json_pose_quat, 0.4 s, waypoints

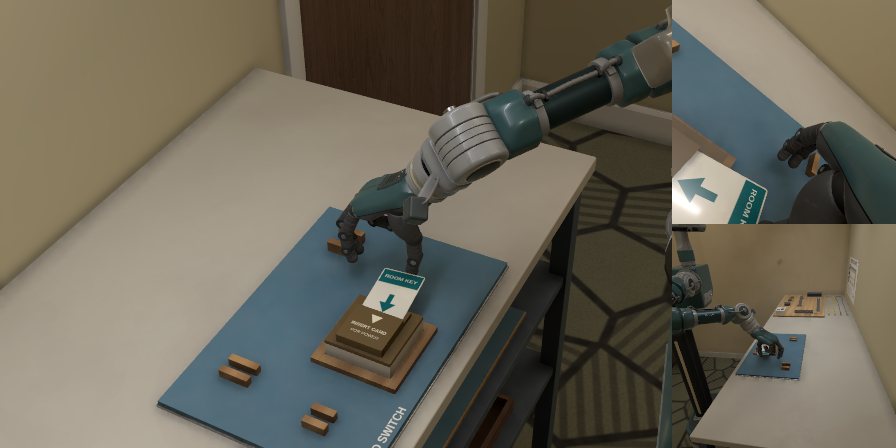R 444 -330 48, 0 -1 -100, 98 -18 0, 63, tips 15 8 125, 23 86 126, 6 86 125, -10 40 66, -22 39 60. Camera 161 612 920, 26 -72 -64, -95 -30 -6
{"arm": {"position": [0.444, -0.330, 0.048], "rotation": [0.001, 0.767, 0.641, -0.003], "gripper": 0.063, "thumb": [0.015, 0.008, 0.125], "index": [0.023, 0.086, 0.126], "middle": [0.006, 0.086, 0.125], "ring": [-0.010, 0.040, 0.066], "little": [-0.022, 0.039, 0.060]}}

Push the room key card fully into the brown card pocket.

{"arm": {"position": [0.442, -0.322, 0.049], "rotation": [0.000, 0.766, 0.642, -0.004], "gripper": 0.064, "thumb": [0.015, 0.007, 0.125], "little": [-0.021, 0.039, 0.059]}}
